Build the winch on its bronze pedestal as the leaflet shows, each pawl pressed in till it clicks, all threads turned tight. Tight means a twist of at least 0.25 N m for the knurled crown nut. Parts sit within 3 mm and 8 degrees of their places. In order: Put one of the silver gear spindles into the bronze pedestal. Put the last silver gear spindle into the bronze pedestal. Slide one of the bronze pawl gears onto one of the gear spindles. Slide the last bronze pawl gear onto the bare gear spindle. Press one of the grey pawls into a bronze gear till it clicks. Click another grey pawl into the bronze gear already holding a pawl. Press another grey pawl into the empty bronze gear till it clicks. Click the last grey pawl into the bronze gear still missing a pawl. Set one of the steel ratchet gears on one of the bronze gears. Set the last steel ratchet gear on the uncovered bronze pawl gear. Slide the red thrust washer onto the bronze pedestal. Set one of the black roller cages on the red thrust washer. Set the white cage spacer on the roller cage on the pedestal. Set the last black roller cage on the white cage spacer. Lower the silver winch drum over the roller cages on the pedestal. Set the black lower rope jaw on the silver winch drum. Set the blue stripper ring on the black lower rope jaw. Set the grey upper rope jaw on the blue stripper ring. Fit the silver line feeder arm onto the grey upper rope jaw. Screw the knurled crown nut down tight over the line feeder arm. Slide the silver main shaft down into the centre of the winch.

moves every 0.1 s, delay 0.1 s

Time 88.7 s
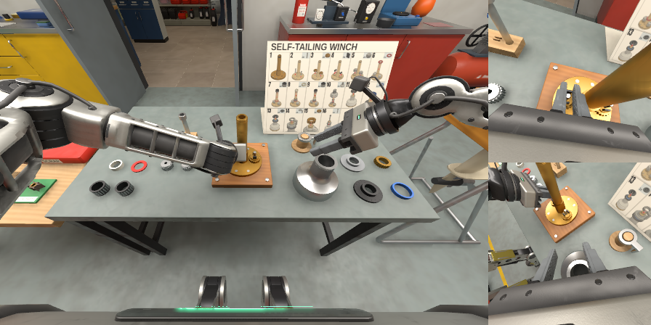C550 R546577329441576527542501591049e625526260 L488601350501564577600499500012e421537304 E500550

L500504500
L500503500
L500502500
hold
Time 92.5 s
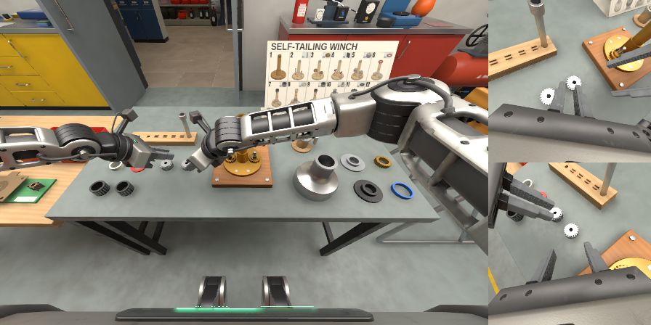C550 R460599335444577532550500587054e560538308 L438598340544574552575501434017e375525260 E500550

R491512508e493505499 L471503496498513501500e495512486
R494511506 L473504496498514502500
R495508504 L475505497498515502500
R497506502 L482508499499511501500
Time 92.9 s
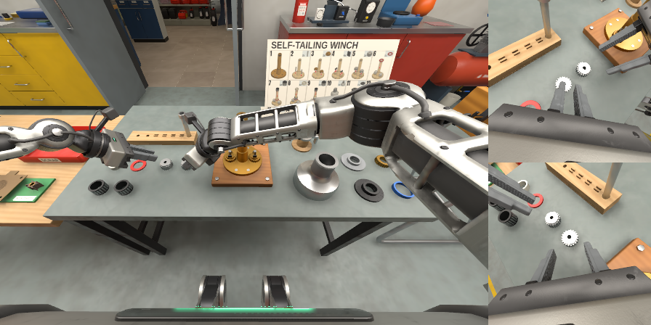C550 R456604339444577532550500587054e553540307 L425599338552576539560500420017e373529254 E500550

R499504501 L492514502500506500500
L499514503
R500501500 L502510502
L502506501
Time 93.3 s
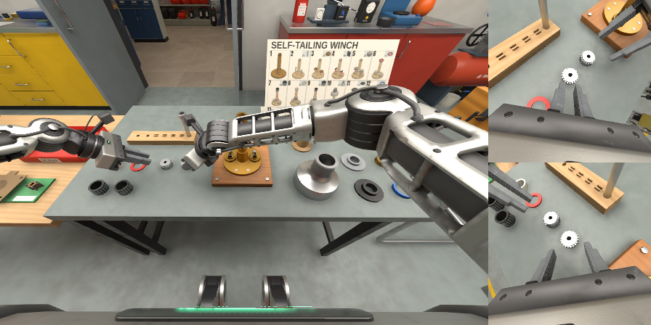C550 R455605339444577532550500587054e553541307 L421603338555576534553500415017e374531256 E500550

L501504501
L501502501
hold
hold
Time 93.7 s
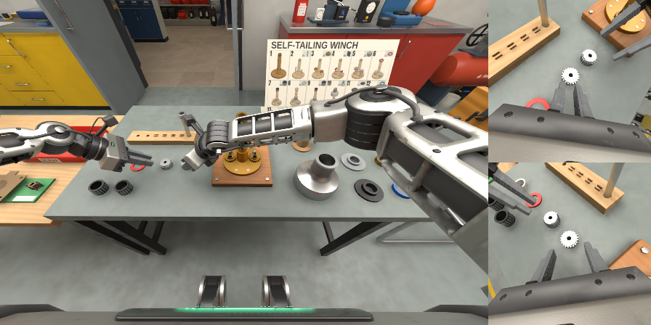C550 R455605339444577532550500587054e553541307 L422605339555576534553500415017e374531258 E500550

R499501501
R492505504500501500500
R486511507
R485514509
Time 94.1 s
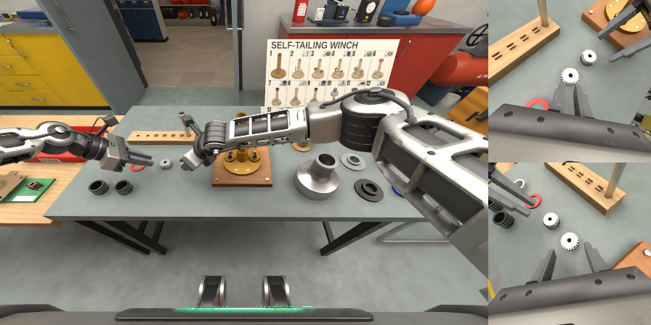C550 R453607340444577532550500587054e551542307 L422605339555576534553500415017e374531258 E500550

R487515508
R490513506
R492510504
R495507503
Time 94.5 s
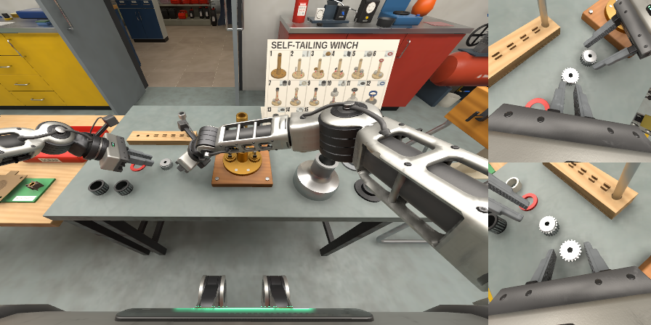C550 R448613343445577532550500586054e543546305 L422605339555576534553500415017e374531258 E500550

R498504502
hold
R499500500
R499500500
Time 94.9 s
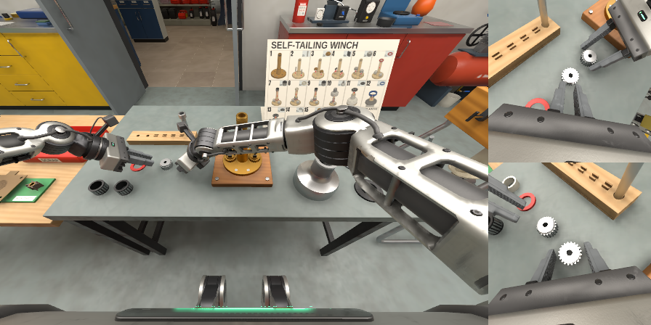C550 R447614344444577532550500586054e541548305 L422605339555576534553500415017e374531258 E500550

hold
R500500500500500500460
R500500500500500500460
R500500500500500500460
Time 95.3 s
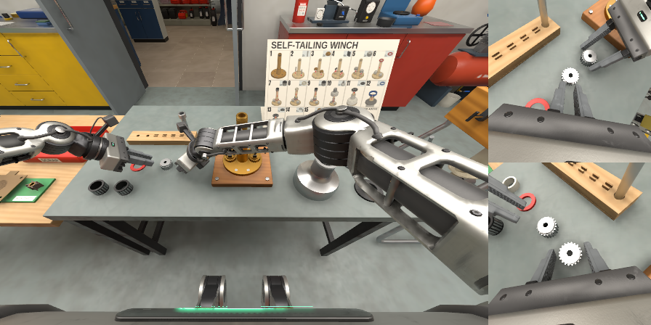C550 R446615344444577532550500586041e541548305 L422605339555576534553500415017e374531258 E500550

R500500500500500500490
R500498500500500500490
R501489499500500500490
R503478498
R511471494
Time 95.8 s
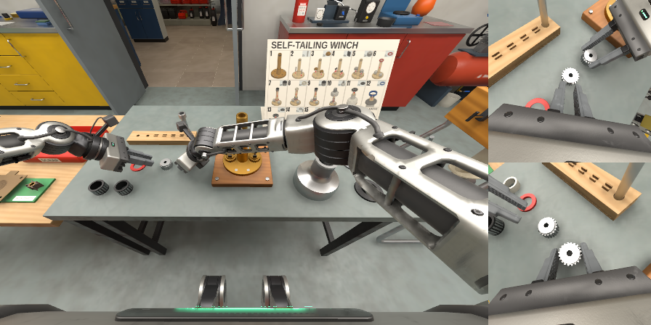C550 R447613344444577532550500586041e542547305 L422605339555576534553500415017e374531258 E500550

R521469489
R531474482e539479505
R539481477e545482502
R543485475e546485499
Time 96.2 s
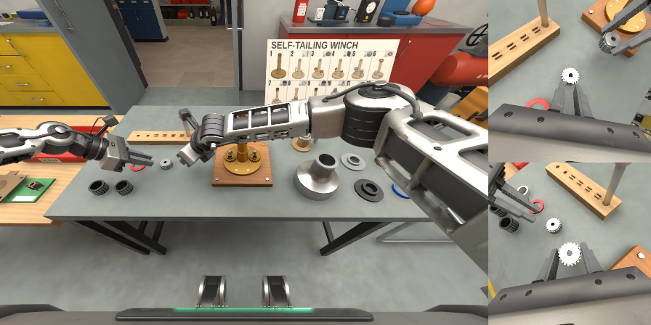C550 R455601339444576533550500586041e554539308 L422606339555576534553500415017e374531258 E500550

R544487475
R545487478
R547488483
R549492489e549490483
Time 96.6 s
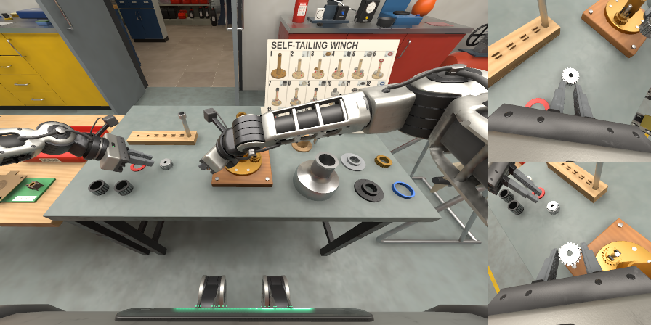C550 R474594329444576533550500586041e574533306 L422605339555576534553500415017e374531258 E500550

R551494494e547487479 Le500500499
R551496500e546487475
R549498506e541489474
R539497516e528488480
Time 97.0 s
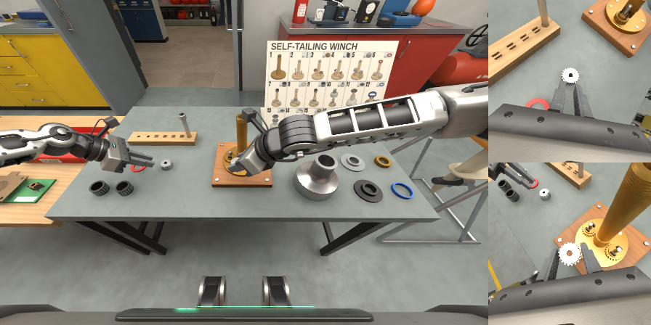C550 R496592326444576533550500586041e595529297 L422606339555576534553500415017e374532258 E500550

R527498525
R513500535
R503501541
R498505533
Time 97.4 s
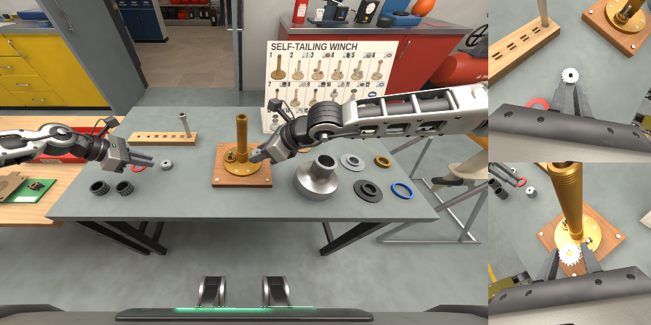C550 R508591336444577532550500586041e602526292 L422606339555576534553500415017e374532258 E500550

R498510520
R499511509
R500508504
R500506500
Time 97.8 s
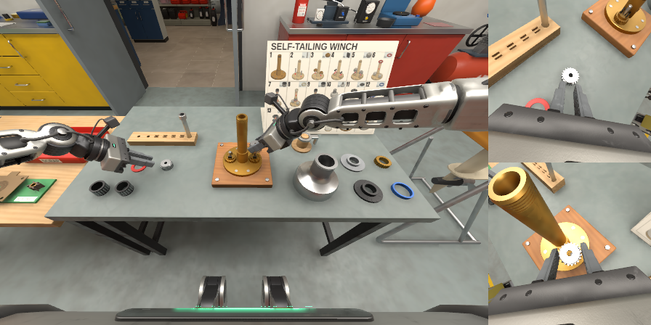C550 R507595347444577532550500586041e597528295 L422606339555576534553500415017e374532258 E500550

R500504500
R500503500e500498500
Re500498500
hold
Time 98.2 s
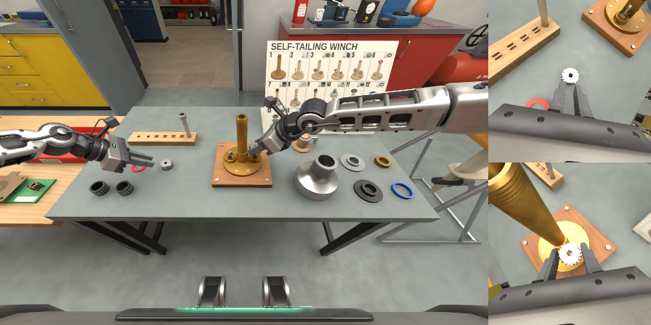C550 R507597347444577532550500586041e597529296 L422606339555576534553500415017e374532258 E500550

hold
hold
hold
R500504500 L503502502500500500537
R500509500 L506504503
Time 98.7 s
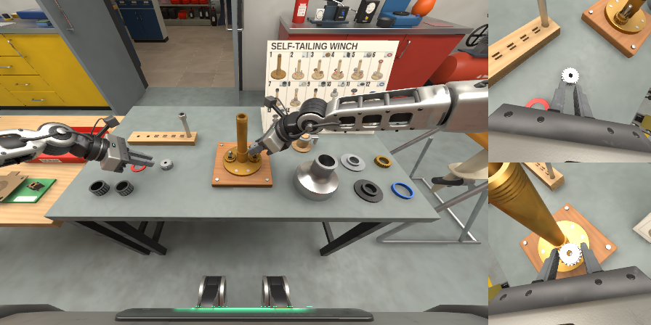C550 R507597347444577532550500586041e597528296 L422606339555576534553500415017e374532258 E500550

R500510500 L507505504
R500508499 L506505504
R499507499 L507505504
R499507500 L507506504
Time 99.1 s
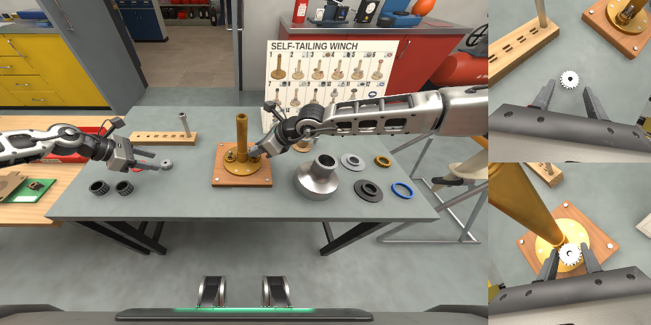C550 R507600347444577532550500586041e596530296 L425608340555576534553500415054e375533261 E500550

R500508500 L508509505
R500508500 L510512506
R500507500 L509512506
R500506500 L507511504
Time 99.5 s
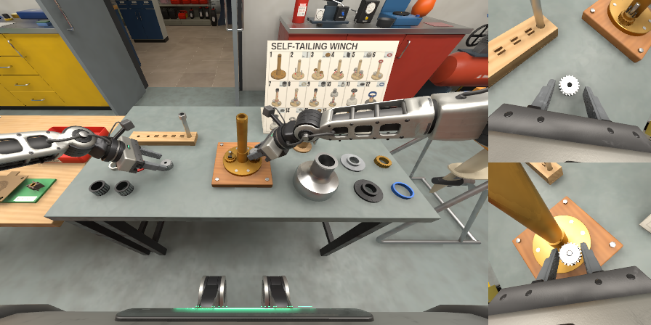C550 R507604347444577532550500586041e595532297 L429612343555576534553500415054e377534265 E500550

L505507503
L503503502
L501501501
hold
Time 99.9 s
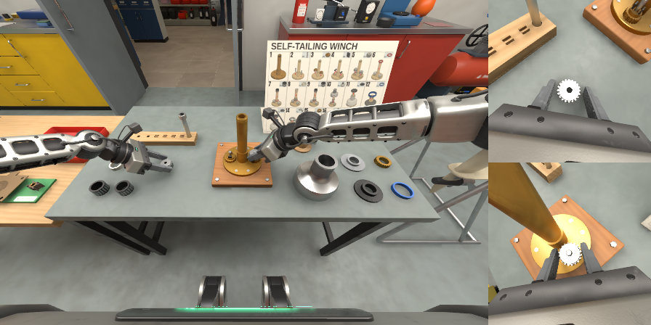C550 R507605347444577532550500586041e595533297 L431615344555576534553500415054e379536268 E500550

hold
hold
R500502500500500500510 L500500500500500500460
R500502500500500500508 L500500500500500500460
L500500500500500500460
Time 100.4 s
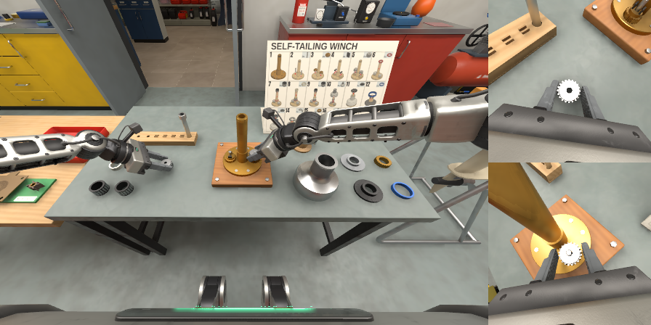C550 R507605347444577532550500586049e595533297 L431615344555576534553500415041e379536268 E500550

R500500500 L500500500500500500490
R504496497 L500494500500500500490
R511490493 L502482500500500500490
R520482488499499498500e518484488 L509472499e498494498
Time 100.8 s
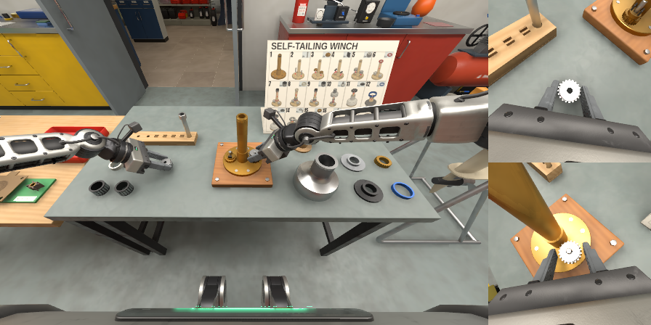C550 R509603345444577532550500586049e598532295 L431612344555576534553500415041e378534267 E500550

R527475483497498495500e520475484 L520468498e499483500
R529469480496497491500e519474483 L533470497
R530467479494496487500e515473484 L545476496
R529467478492496485500 L550482494e511486518
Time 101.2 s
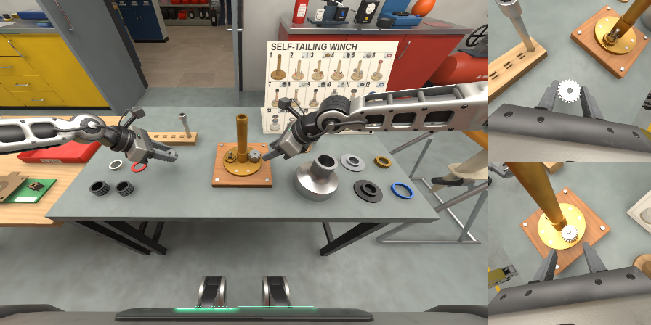C550 R520593339451583527548499588049e604524290 L442601343554577534553500415041e378529268 E500550

R529466479492496484500 L551483495e514488521
R530469480492496484500 L552484497e518489525
R534474482492496484500 L553486500e523492529
R538481486492495484500 L553490505e528493532
